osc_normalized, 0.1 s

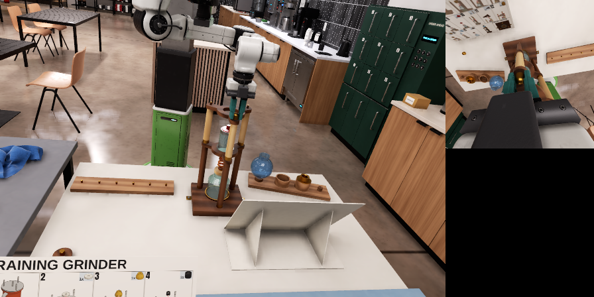R 463 350 440, 0 0 -100, 23 -97 0, 21. Base. Camera 1447 353 818, -88 -3 -47, -11 98 15

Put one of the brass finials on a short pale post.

[0.000, 0.001, -0.003, 0.000, 0.000, 0.000, 0.35, 0.000, 0.000, 0.000]
